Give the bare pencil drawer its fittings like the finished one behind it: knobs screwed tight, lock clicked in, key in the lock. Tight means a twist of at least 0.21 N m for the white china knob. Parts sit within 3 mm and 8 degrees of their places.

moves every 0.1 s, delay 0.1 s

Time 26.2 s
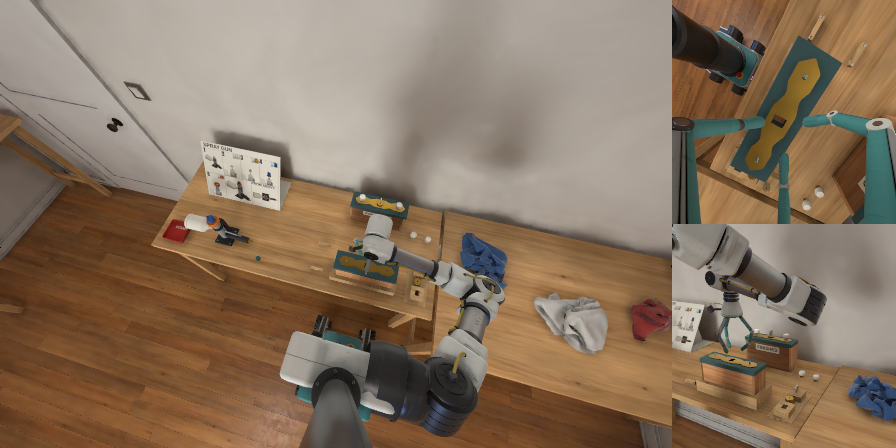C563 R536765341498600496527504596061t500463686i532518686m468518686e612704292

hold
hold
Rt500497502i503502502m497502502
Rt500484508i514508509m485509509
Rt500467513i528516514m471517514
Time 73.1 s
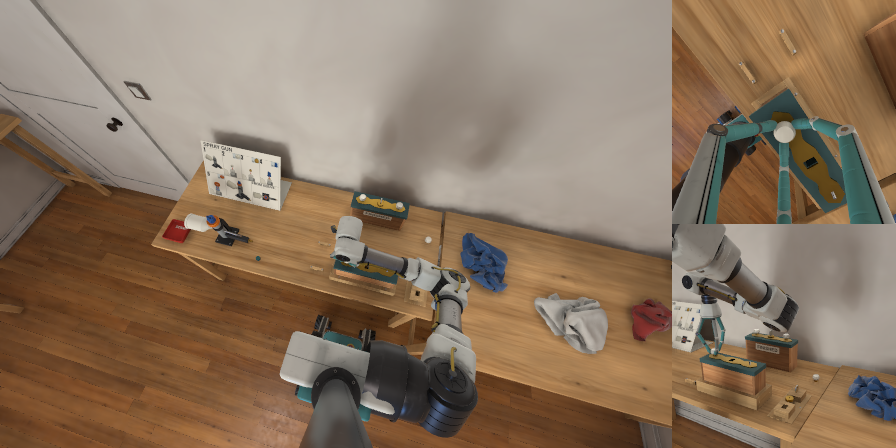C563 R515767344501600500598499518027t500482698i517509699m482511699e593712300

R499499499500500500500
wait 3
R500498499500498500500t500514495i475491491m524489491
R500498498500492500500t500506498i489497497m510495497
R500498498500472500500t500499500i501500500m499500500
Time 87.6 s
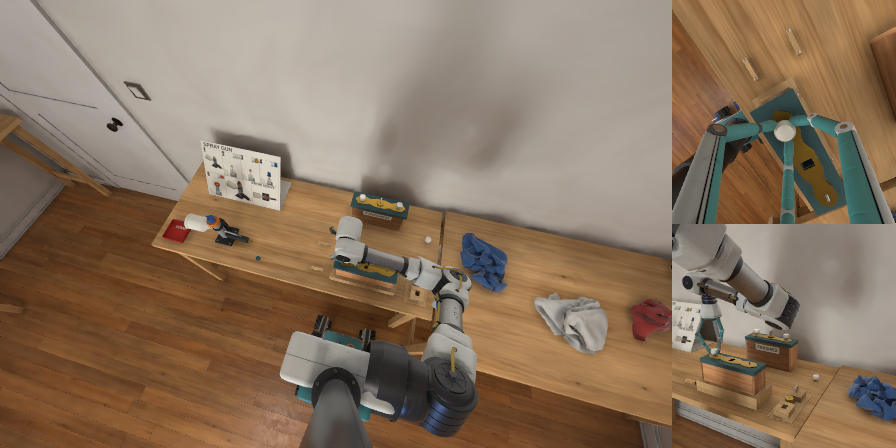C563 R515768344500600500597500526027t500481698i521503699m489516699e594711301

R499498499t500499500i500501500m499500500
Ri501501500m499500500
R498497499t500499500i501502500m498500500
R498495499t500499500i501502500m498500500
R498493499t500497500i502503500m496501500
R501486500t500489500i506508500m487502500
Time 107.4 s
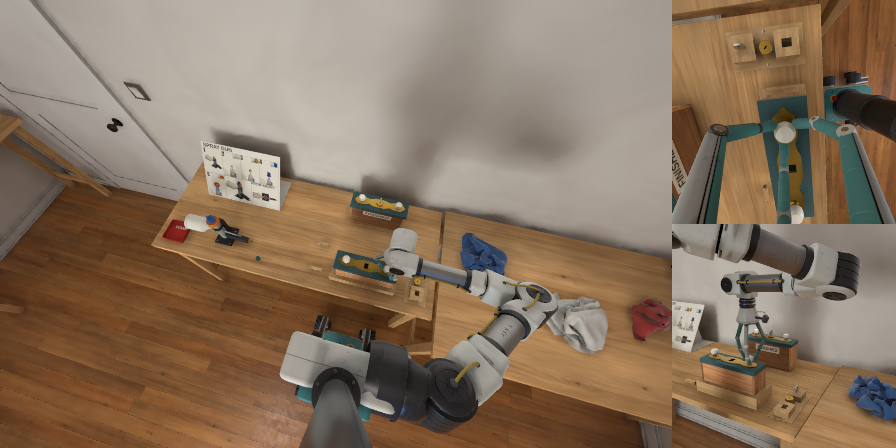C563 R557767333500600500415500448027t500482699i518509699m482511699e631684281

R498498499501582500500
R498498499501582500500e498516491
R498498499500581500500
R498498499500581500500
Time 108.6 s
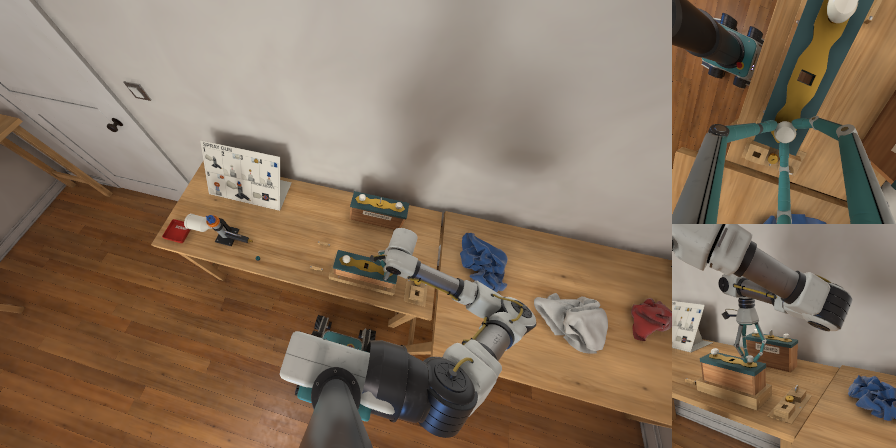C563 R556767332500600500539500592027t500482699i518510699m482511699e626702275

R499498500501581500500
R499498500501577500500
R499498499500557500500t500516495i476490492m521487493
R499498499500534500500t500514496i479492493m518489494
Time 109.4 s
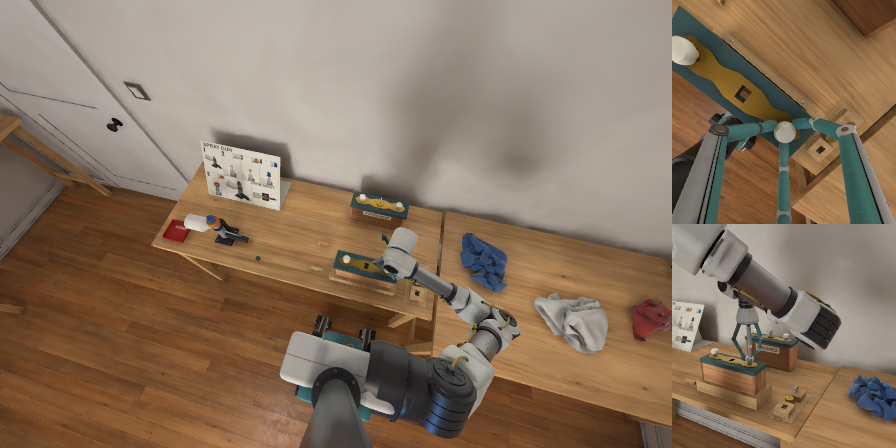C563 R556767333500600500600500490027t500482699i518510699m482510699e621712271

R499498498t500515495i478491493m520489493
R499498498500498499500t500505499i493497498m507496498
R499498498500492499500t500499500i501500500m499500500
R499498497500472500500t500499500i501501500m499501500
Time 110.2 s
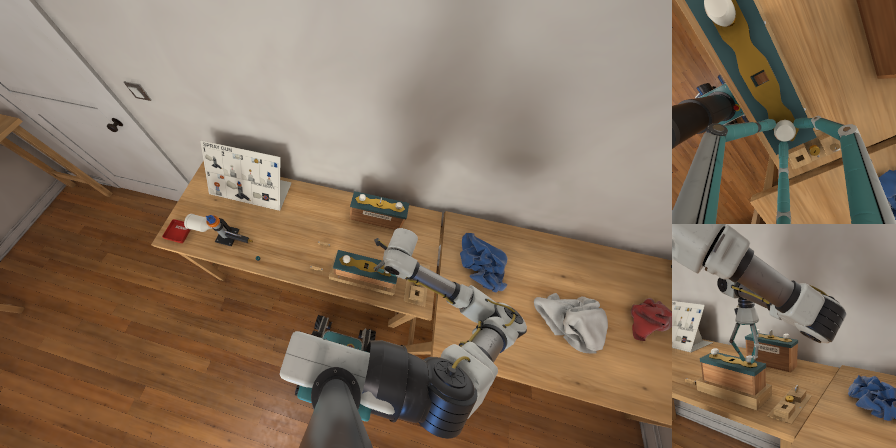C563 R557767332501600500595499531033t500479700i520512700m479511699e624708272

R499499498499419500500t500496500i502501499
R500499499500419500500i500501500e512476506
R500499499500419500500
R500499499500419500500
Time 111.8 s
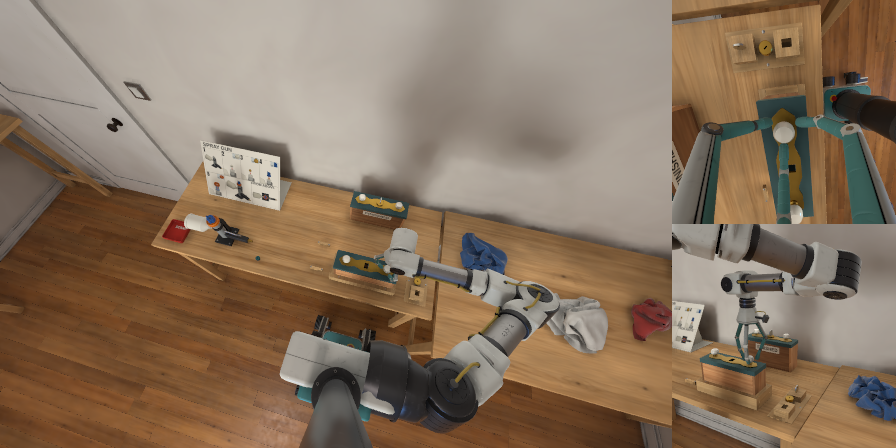C563 R557767332500600500428500430041t500473700i523513700m477513699e632683282

R497499499500418500500
R498499499500418500500
R497499499500419500500e501481506
R498499499500419499500
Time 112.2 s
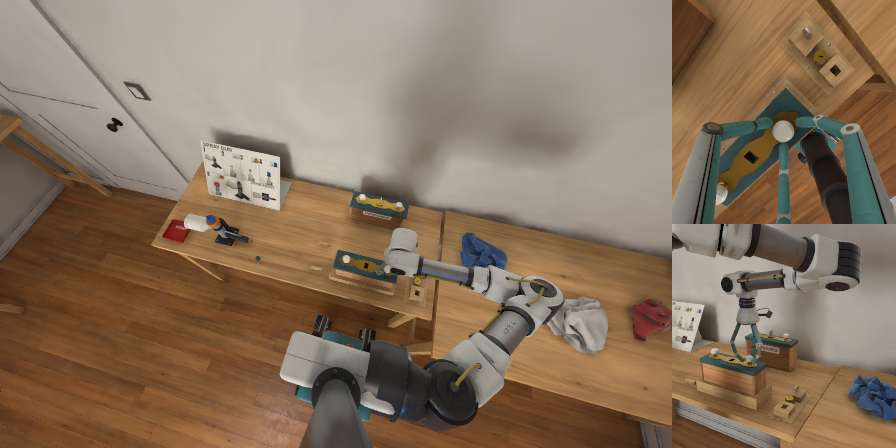C563 R557767332500600500508500400041t500473700i523513700m477513699e632678284

R498498499500423500500
R498499499500443500500
R498499499500466500500
hold
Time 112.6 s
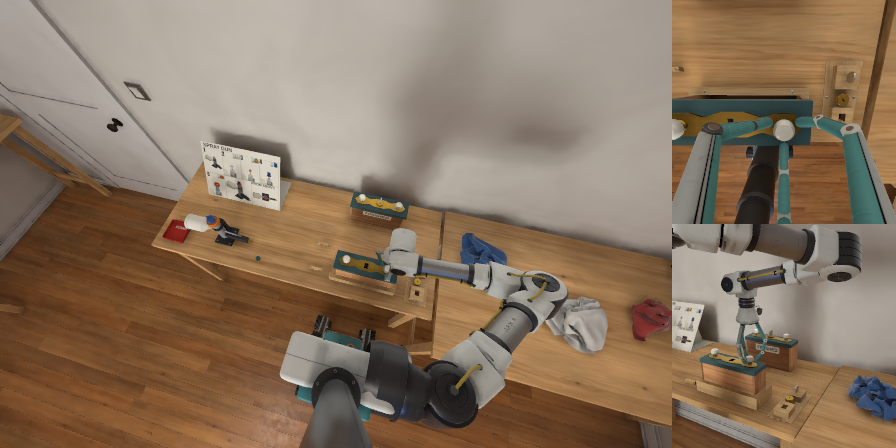C563 R556767332500600500574500433041t500473700i523513700m477513699e632673286

hold
hold
hold
R499499500500502500500t500503500i497498500m502499500
R499499500500508500500t500505500i495497500m504498500
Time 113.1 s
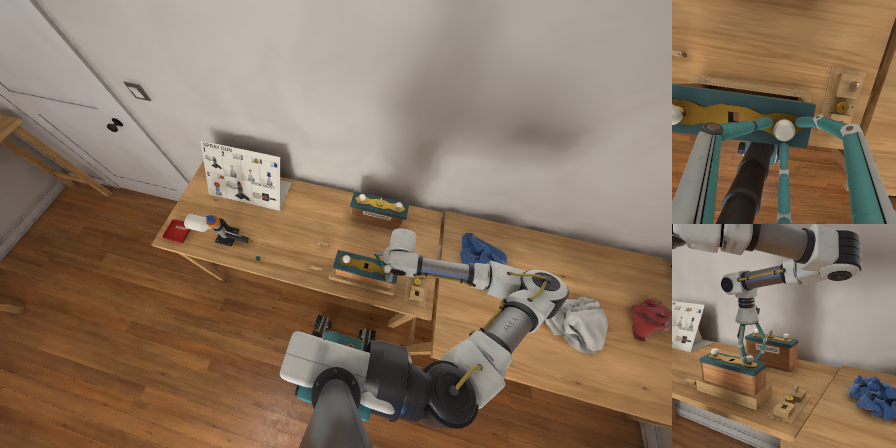C563 R556767332500600500579500439041t500473700i523513700m477513699e632672287

R499499500500528500500t500505500m504498500
R500499500500550500500t500505500i495497500m504498500
R500499500500567500500t500505500i499500500m504498500
R500499500500576500500t500500499m504497500
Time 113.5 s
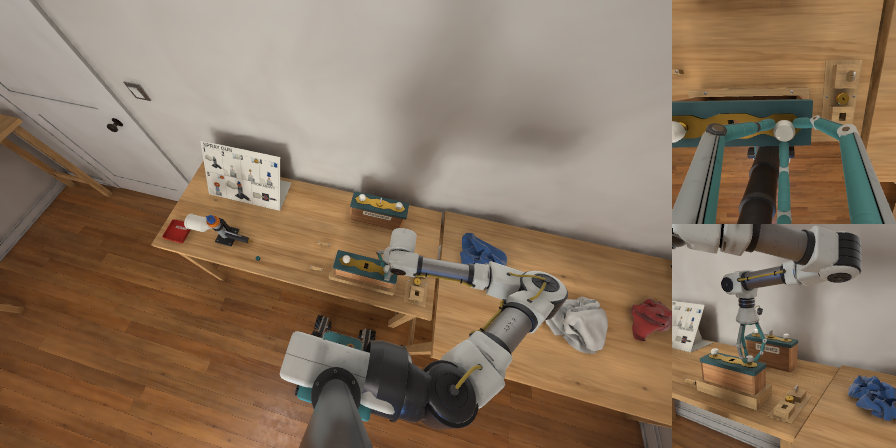C563 R556767333500600500563500422031t500478700i520510700m481511699e632674286

R500499500500579500500t500505498i492497497m505496498
R500499500500581499500t500513496i482491494m514491495e501515492
R500499500501581499500t500517495i480488493m517489493
R500499500501581499500i482488493m518489493
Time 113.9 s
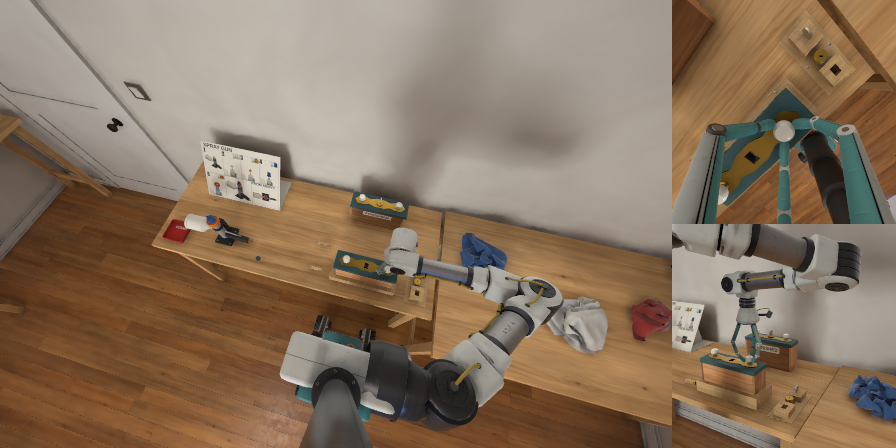C563 R557767333500600500486500401029t500479699i518510699m482511700e632679284

R500499499501581500500t500516495i480486492m521487492
R500499499500581500500t500514496i483487493m518488493e501514490
R500499498500582500500t500516495i480486492m520486492
R500499498500582500500t500518494i477484490m522484490
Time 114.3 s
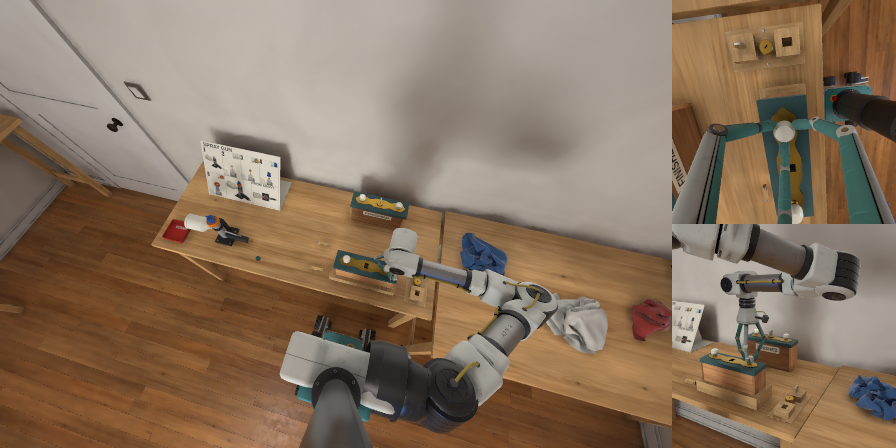C563 R557767333500600500415500447028t500481699i517510699m483512699e632684281

R500499498500582500500t500520493i475483489m525482489
R500499498500581500500
R499499498500581500500i475482489e498516491
R499499498500581499500
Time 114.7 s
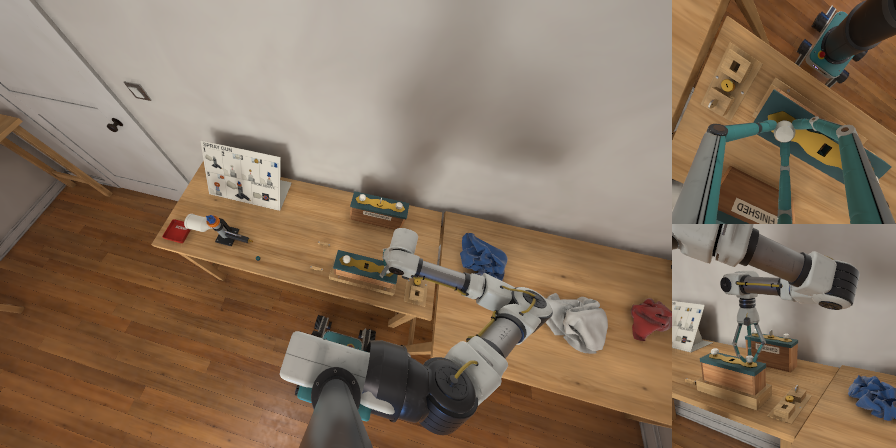C563 R557767332500600500405500532027t500481699i517510699m483511699e631690279

R499499498500581499500
R499499498500581500500
R498499498500581500500e496518491
R498499498500581500500
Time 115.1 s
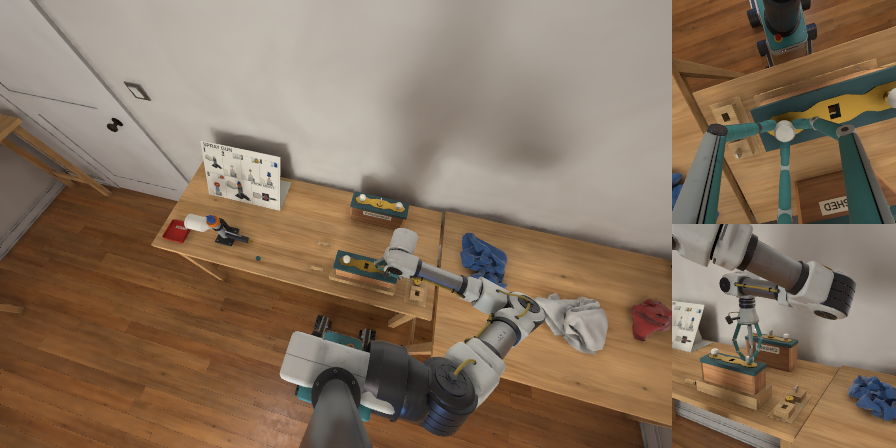C563 R557767332500600500463500593027t500481699i518510699m484511699e629696277

R498499498500582500500
R498498498500582500500
R498498499500581500500
R498499499500581500500m522482489e490521491
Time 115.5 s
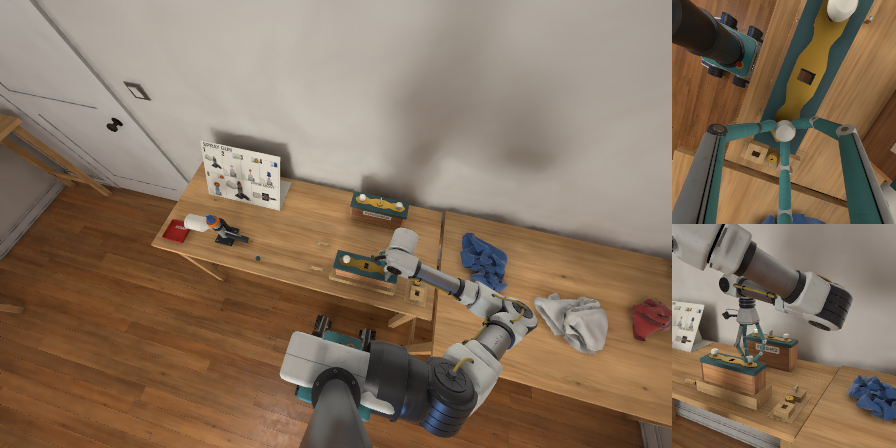C563 R557767332500600500548500588027t500481699i518509699m484511699e627702274

R498499500500581499500
R498499500500577499500
R498499500500557500500
R498498499501534500500t500514496i482488493m514487493
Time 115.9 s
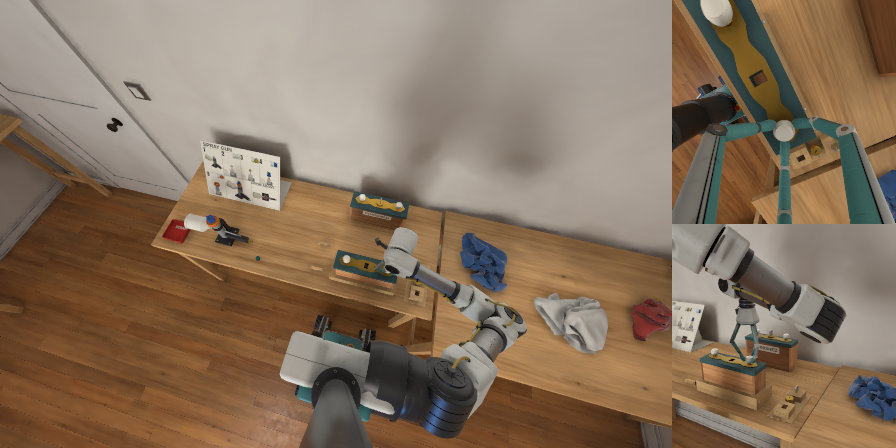C563 R557767333500600500598500520027t500480699i518509699m484510699e623709272

Rt500515496i480487493m516486493
Rt500514496i482488493m514487493
Rt500515496
hold
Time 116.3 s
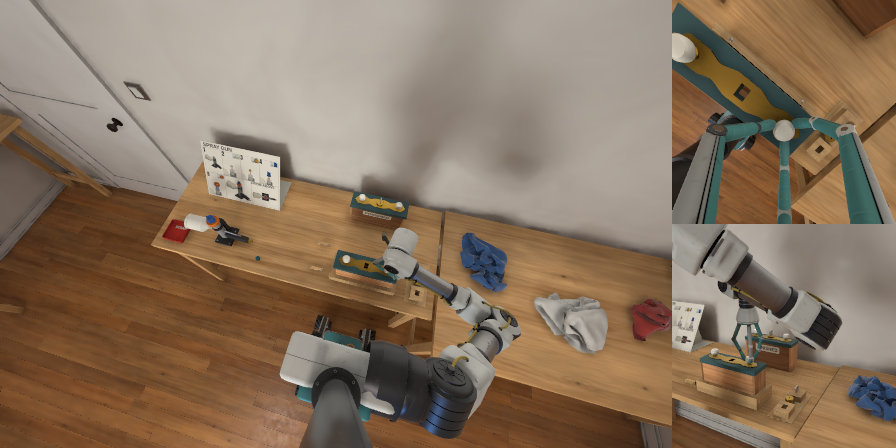C563 R557767333500600500600500491027t500480699i518509699m484510699e621712271

Rt500511497i486491495m511490495
R498499500500498500500t500504499i495497499m504497499
R498499500500493500500t500499500i501500500m499500500
R497499499500473500500t500499500i501500500m499500500e507488504
R498499499499450499500t500498500i502500500m499500500
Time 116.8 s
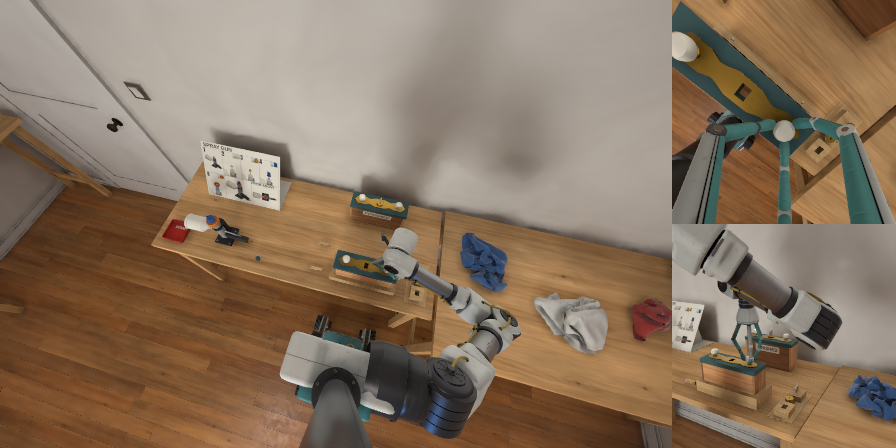C563 R556767333500600500600500495031t500479699i519511700m482511699e621712271

R498499499499433499500t500497500i502500500m499501500
R499499499500424500500t500497500i503501500m498502500
R499499499500421500500
R500499498500419500500e513475505
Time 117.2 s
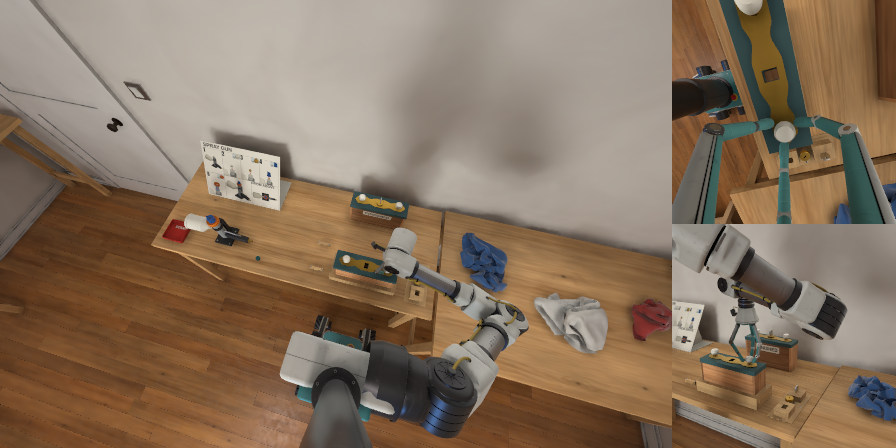C563 R556767333501600500580500560037t500476699i522511700m479512700e624706274

R500499498499419500500t500499500i500501500m499501500
R500499499499419500500
R500499499499419500500t500499500m499500500
R500499499500419500500m499500500e510477505
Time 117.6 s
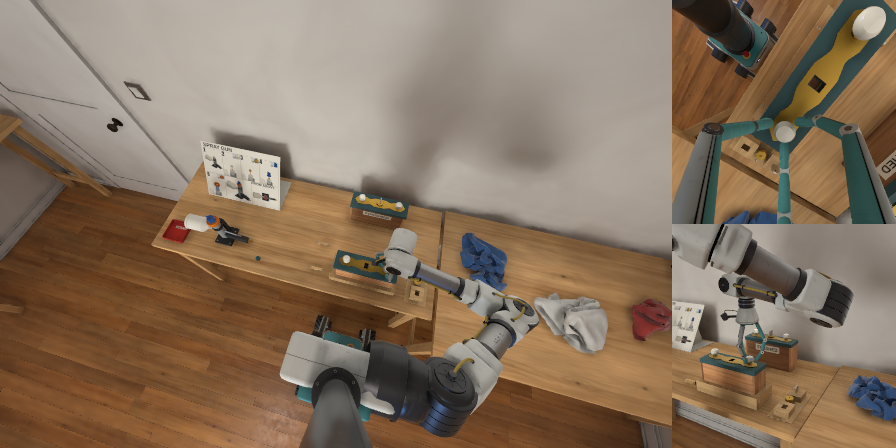C563 R556767332500600500506500600039t500474699i523512700m478513700e627699276

R500499499500419500500i500501499
R500499500500419500500
R499499500500419500500i500501500
R499499500500419500500
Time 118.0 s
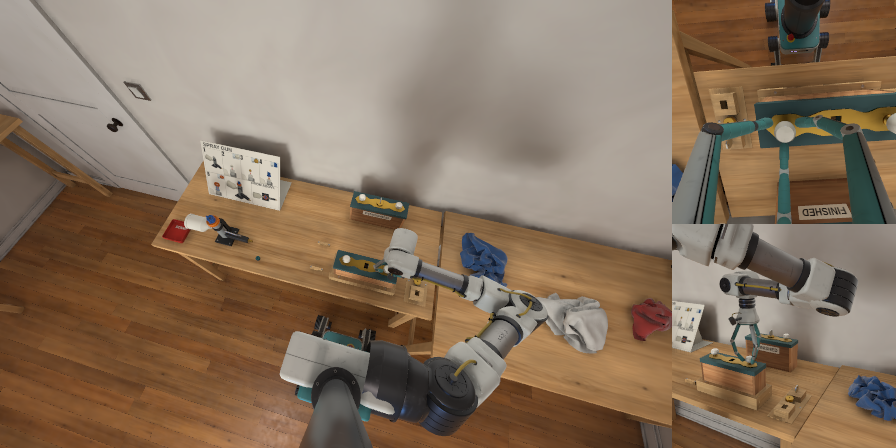C563 R557767333500600500427500569040t500474699i523513699m478513700e630693278

R499498501500419499500
R499498500500419499500e504480507
R498499500500419499500
R498499500499419500500
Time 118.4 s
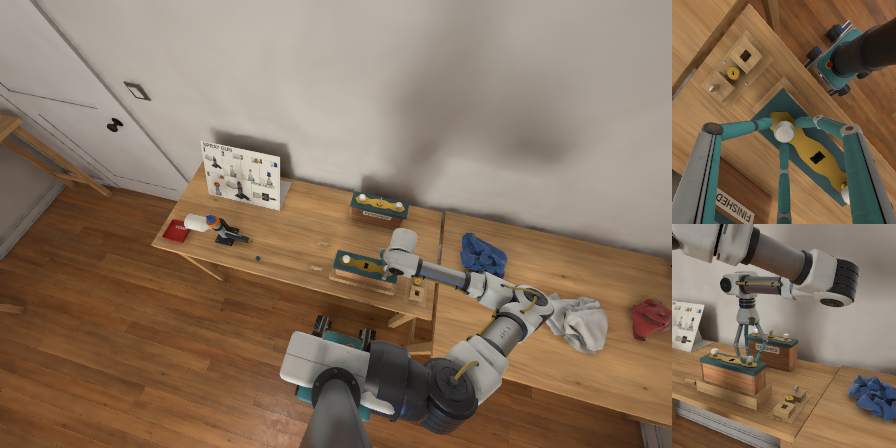C563 R557767333500600500401501488040t500474699i523513700m478513700e631687280

R498499500499419500500
R498499500500419500500
R498499500500418500500e503480506
R498499500500418500500
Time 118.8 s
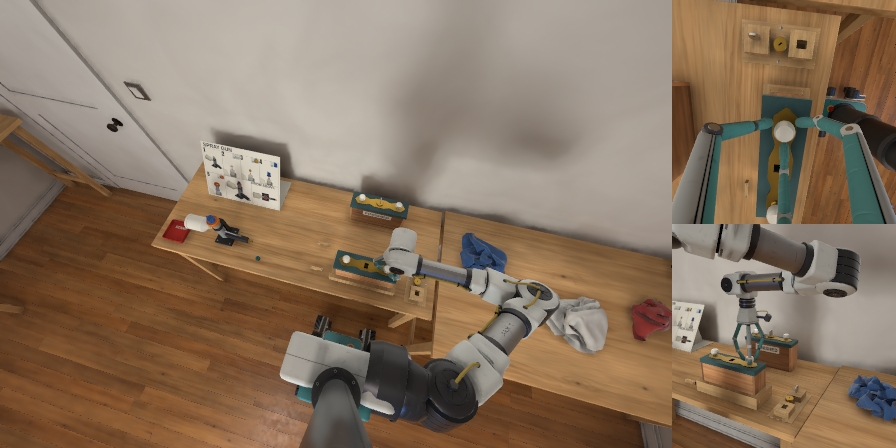C563 R557767333500600500445500416040t500474699i523513700m478513700e631682283

R498498500500419500500
R498499499500419500500
R498499499500419500500
R498499499500423500500
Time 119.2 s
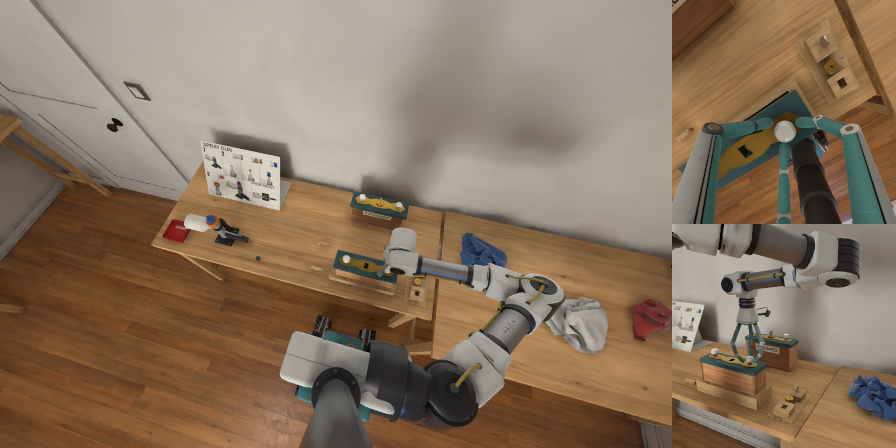C563 R556767333500600500529500404040t500474699i523513700m478513700e632676285

R498499499500443499500
hold
R499499499500485500500
hold
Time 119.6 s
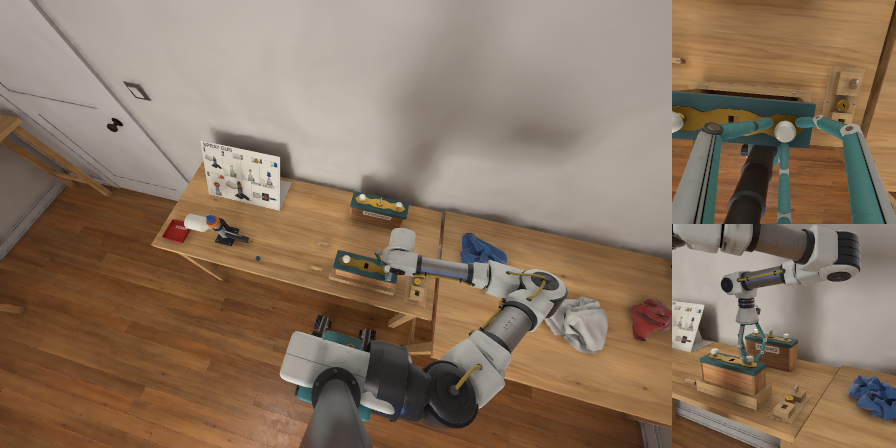C563 R556767333501600500576500435040t500474699i523513700m478513700e631673287

hold
hold
hold
R498499499500502500500t500502500i497498500m502498500
R499499499500507500500t500504500i495497500m504497500
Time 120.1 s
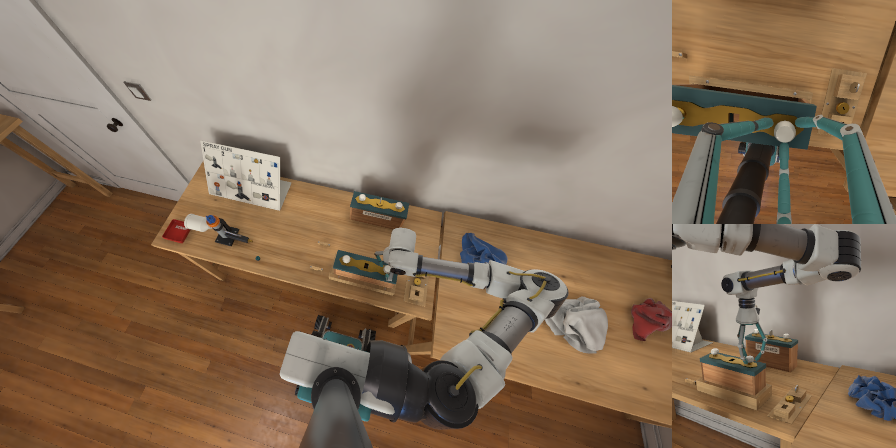C563 R556767333500600500579500439040t500474699i523513700m478513700e632672287

R499499499500528500500t500504500m504497500
R500499499500550500500t500504500i495497500m504498500
R500499499500568500500t500504501i499500500m505497500e501511493
R500499499500576499500t500504500m500499499
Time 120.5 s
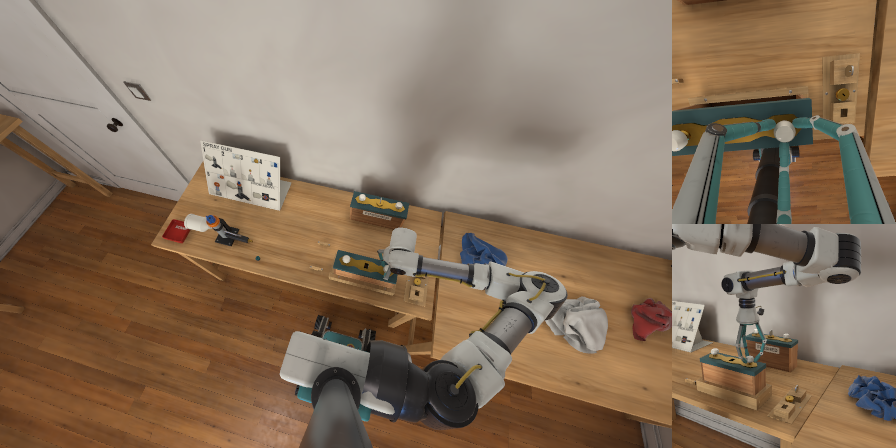C563 R556767333500600500556500417031t500479699i519510700m481512700e632674286

R499499500500579499500t500507498i490495497m508493497
R500499500500581499500t500514495i480489493m517488493
R500499499501581500500t500514495i480489493m519487493
R500499499501581500500m518487493
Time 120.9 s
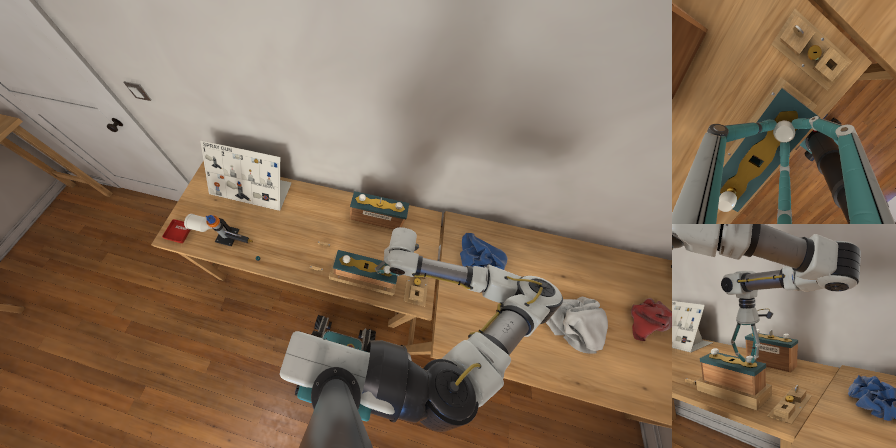C563 R557767333500600499485500401028t500480699i518510700m483512699e632679284

R500498499501581500500i482489493e501515490
R500498499500581500500
R500498499500582500500t500514495i481488492m519486492
R500499498500582500500t500515495i479488492m520485492
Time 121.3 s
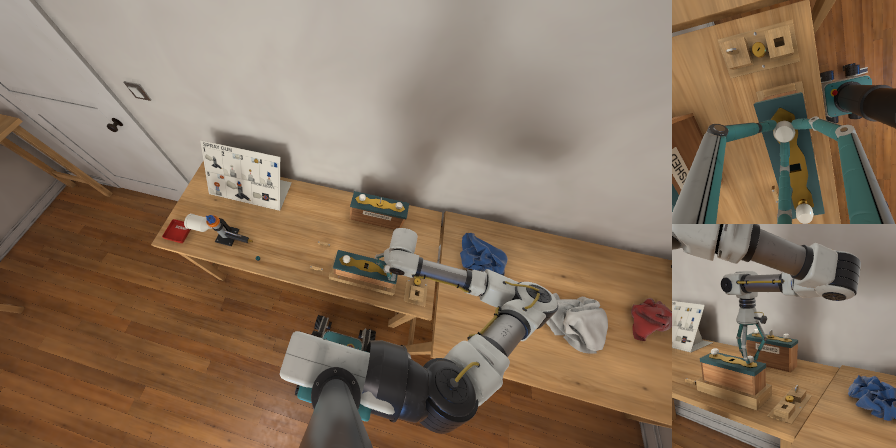C563 R557767333500600500410500457028t500481699i517510700m483512699e631684282

R499498498500582500500t500516494i478487491m522484491
R499498498500581499500t500518494i475485490m524482490e498515492
R499498498500581499500i474484489m525481489
R499498498500581499500
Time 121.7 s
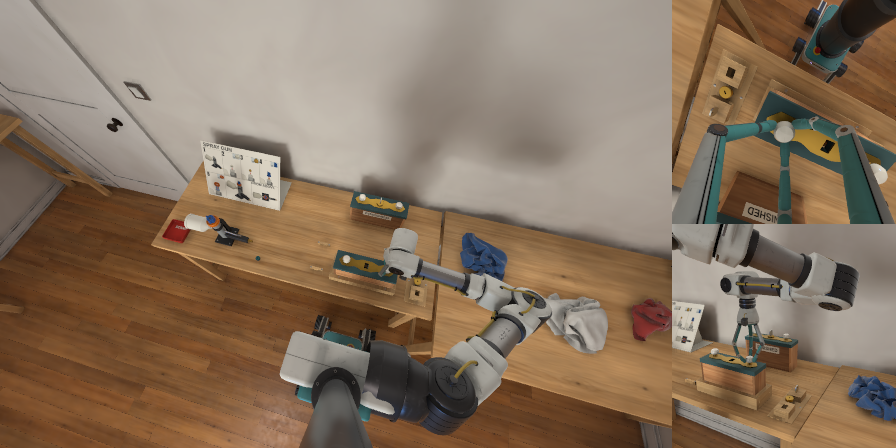C563 R557767332500600500409500542027t500481699i517510700m483512699e631690279

R499498498501582500500
R499498498501582500500
R499498498500582500500e496517491
R498498498500581500500
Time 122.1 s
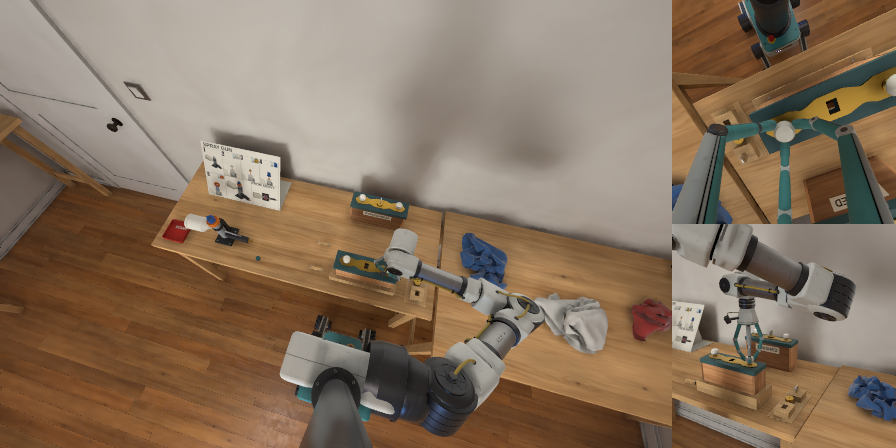C563 R557768332500600500475500597027t500481699i517510700m483512699e629696276

R498498499500581500500
R498499499500581500500
R498498499500581500500
R498498499500581500500e490521491
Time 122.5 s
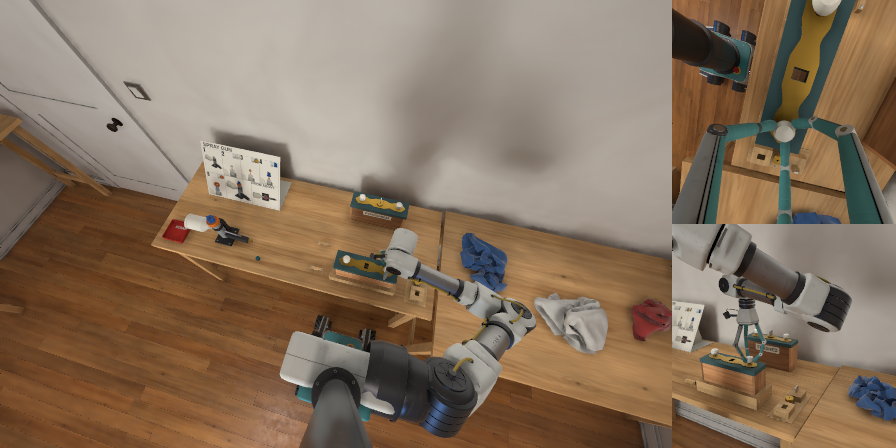C563 R557767332500600500558500582027t500481699i518509700m484511699e627702274

R498498499500581500500
R498498499500578500500
R498499499500557500500t500519493i473487489m523481489
R498498499500534500500
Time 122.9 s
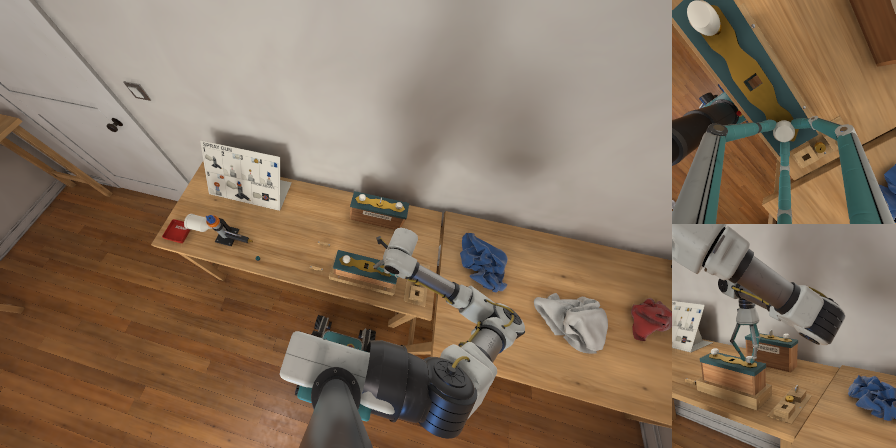C563 R557768332500600500599500510027t500481699i518509700m484511699e623709272

hold
R498498499
hold
hold
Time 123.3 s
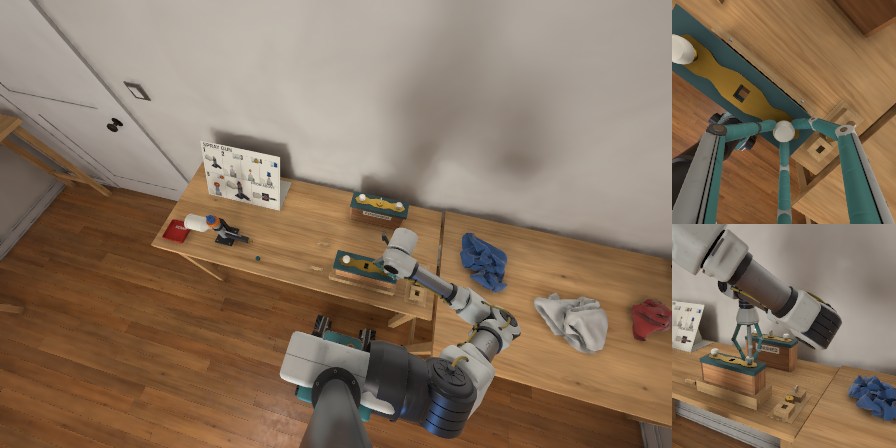C563 R556768332500600500600500490027t500480699i517509699m483511699e621712271

R498498499500498500500t500515495i480489492m518485492
R498498499500493500500t500505499i493496498m506495498
R498498499500473500500t500499500i501500500m499500500e509487503
R498498499500450500500t500499500i501500500m499501500
R499498498500432500500t500498500i502500500m499501500
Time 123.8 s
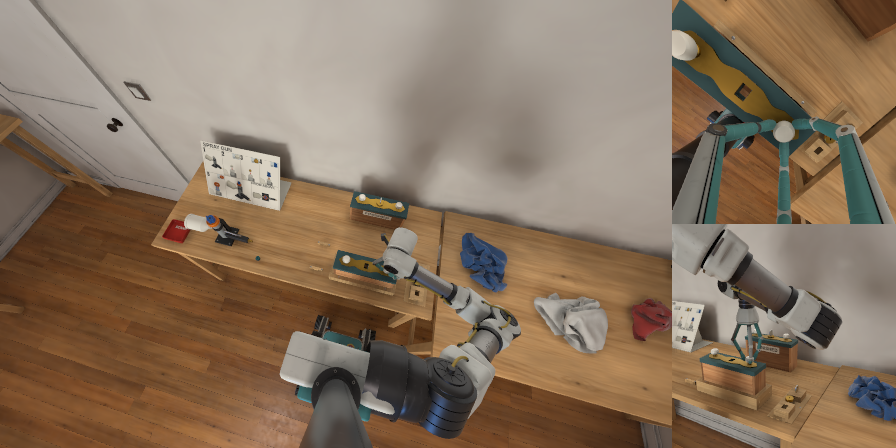C563 R556768333500600500600500498029t500480699i518511700m481511700e621711271

R499498498500424500500t500498500i502500500m499501500
R499499498500421500500t500497500i503501500m498502500
R499499499500420500500e513475507
R500499499500419500500i503501500m498501500
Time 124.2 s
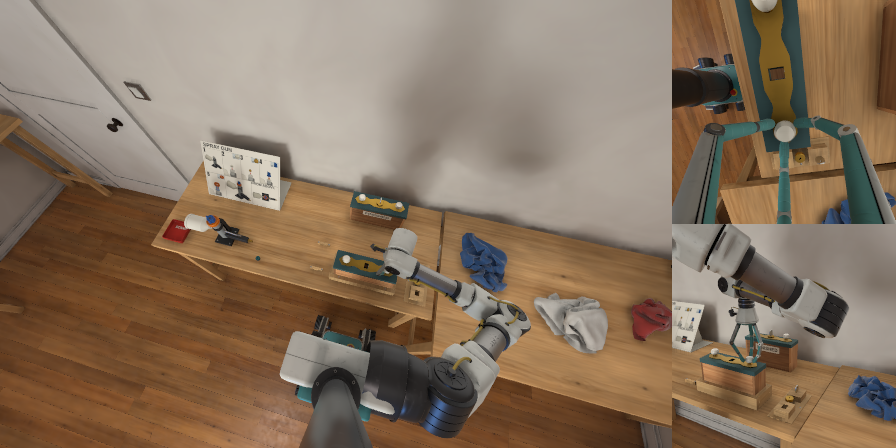C563 R556767332500600500574500568035t500477699i521512700m480512700e625704274

R500499499500419499500t500499501i501501500
R500499499499419499500t500498501m499500500
R500499499499419499500
R500499500499419500500t500499500
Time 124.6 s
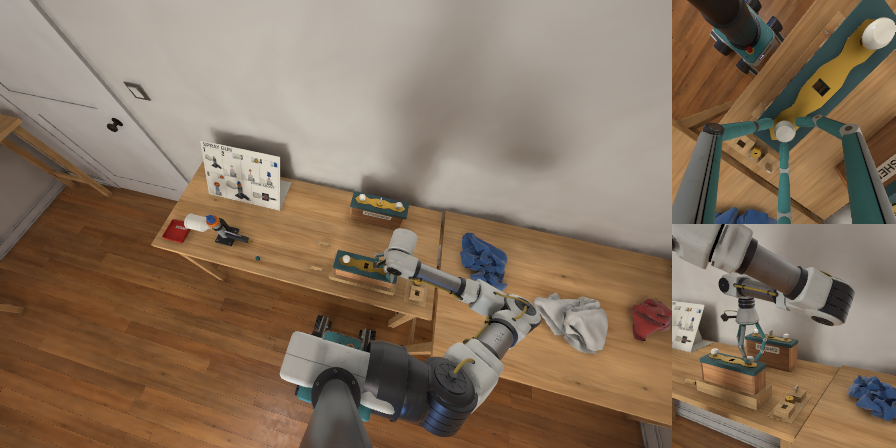C563 R556767332501600500496500600039t500475700i523513700m478513700e628697277

R500499500499419500500e508478505
R500499500500418500500
R499499500500418500500
R499499500500419500500
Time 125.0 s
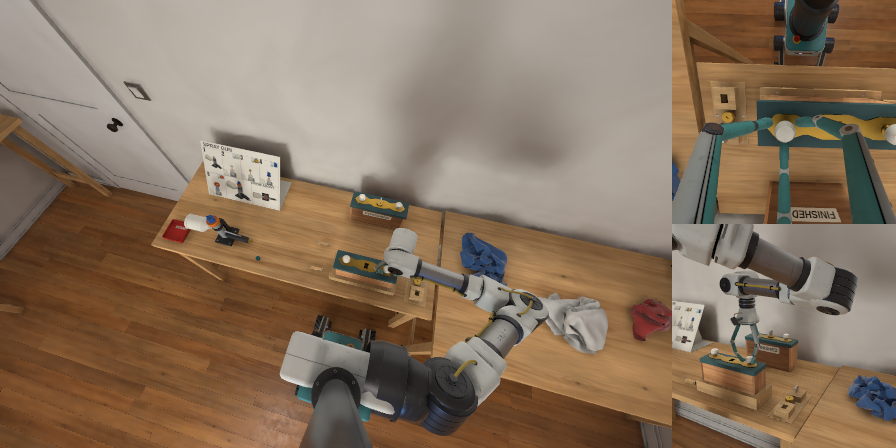C563 R557767332500600500421500561040t500474700i523513700m478513700e630691279

R499499500500419500500
R499499500500419500500e504480506
R498499500500419499500
R498498500500419499500
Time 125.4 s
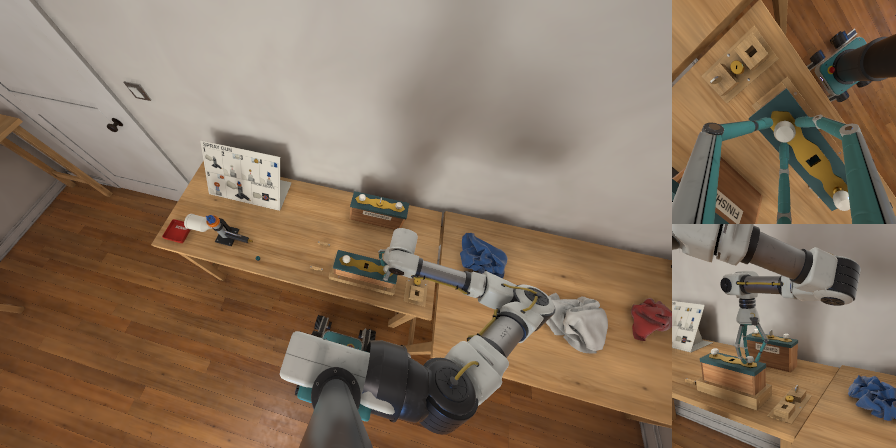C563 R557768333500600500403500478040t500474700i523513700m478513700e631686281

R498498500500419499500
R498499500499418500500
R498499500499418500500
R498499500499419500500
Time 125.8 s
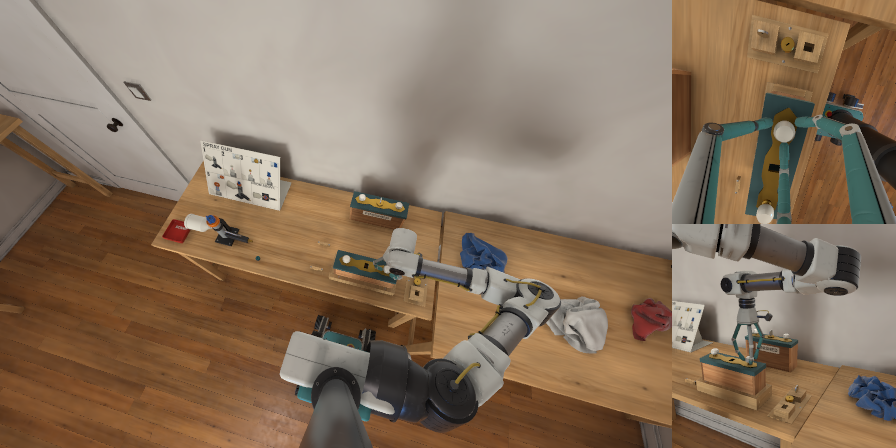C563 R557767333501600500455500411040t500474700i523513700m478513700e632680283

R497499499500419500500e501482506
R498499499500419500500
R498499499500423500500
R499499499500443500500
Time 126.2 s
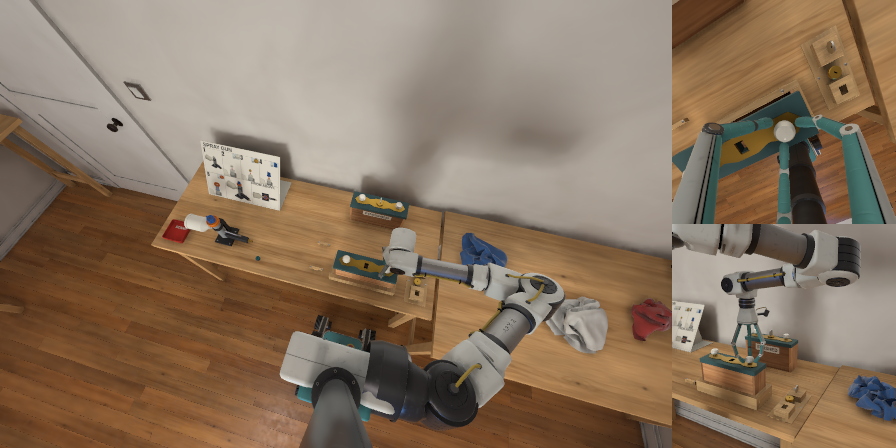C563 R556767333500600500539500408040t500474700i523513700m478513700e631675286

R498499499500466500500
hold
hold
hold
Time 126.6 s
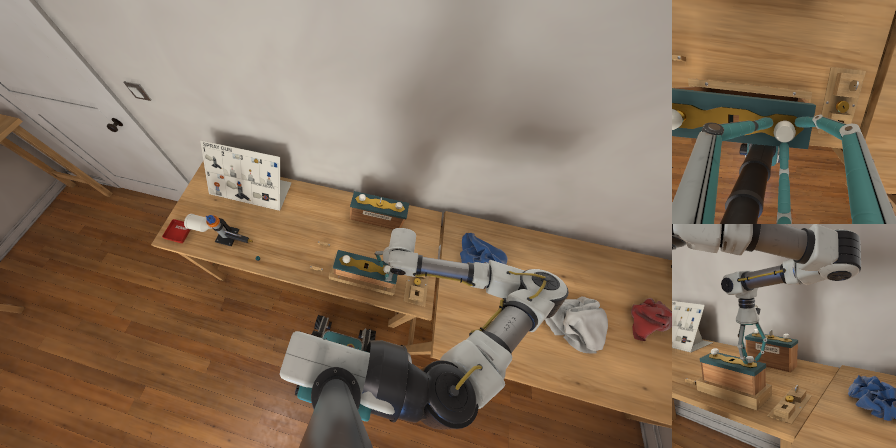C563 R556767333500600500578500438040t500474700i523513700m478513700e631672287

R499499499
hold
R499499499500501500500t500503500i496498500m503498500
R499499499500502500500t500505500i494497500m505497500
R499499499500507500500t500505500
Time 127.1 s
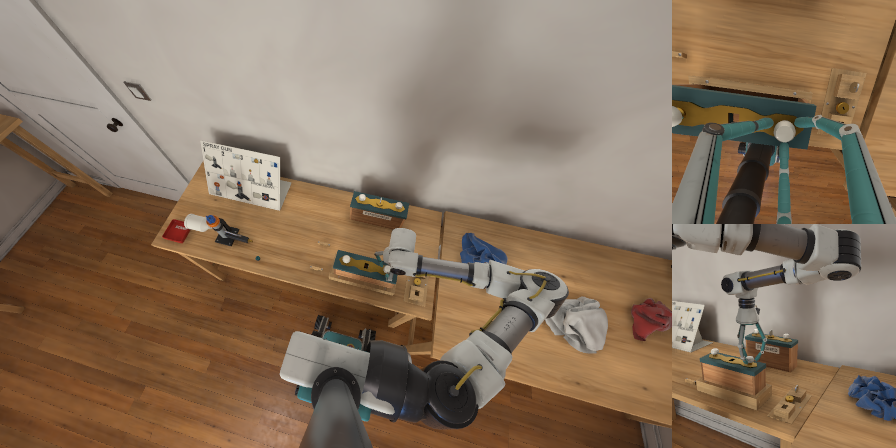C563 R556767333500600500579500439036t500476700i521512700m479512700e631672287

R499499499500528500500t500505500i494497500m505497500
R499499499500551500500t500505500i499499499m501499500
R500499499500569500500t500505498i492496497m506495497
R500500500500578500500t500513495i480491492m517488493e502514491
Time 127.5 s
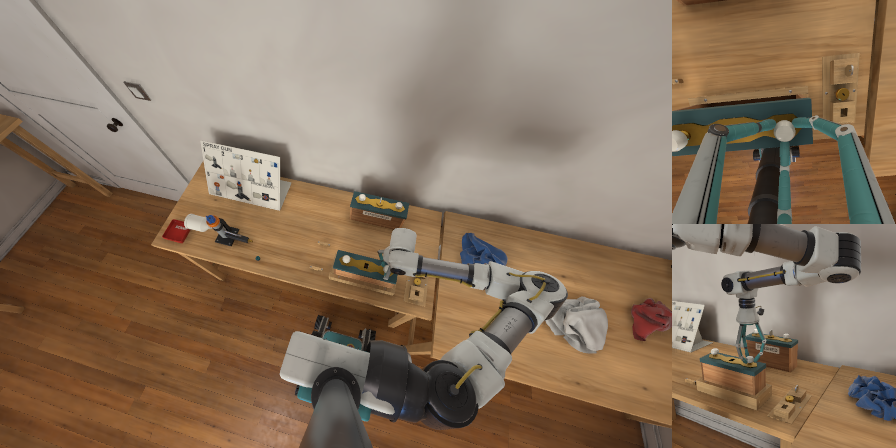C563 R556767333500600500555500417030t500480700i520510700m482512700e632674286

R500499499500582500500t500521492i470485488m527482488
R500499499500583499500t500524492i468485487m529481487
R500499499500583499500t500523492
R500499499500583499500
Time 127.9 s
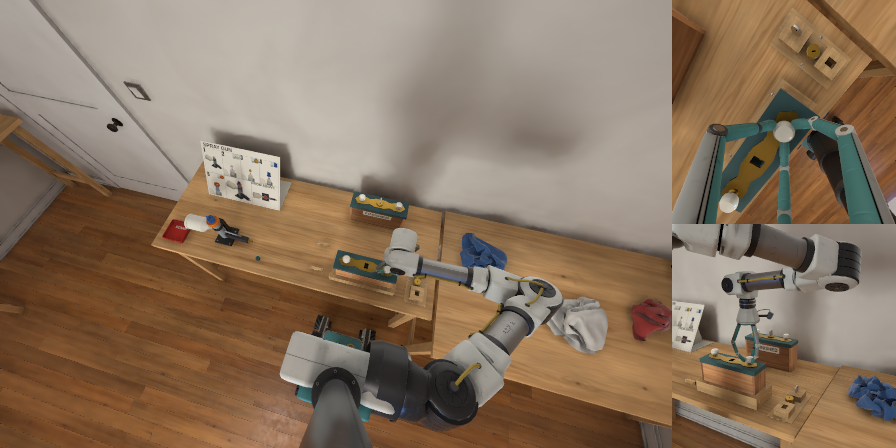C563 R557768333500600500483500402027t500481699i517509699m483511699e632679284

R500499499501584500500
R500498499501584500500e501514490
R500498499501584500500
R500498498500583500500
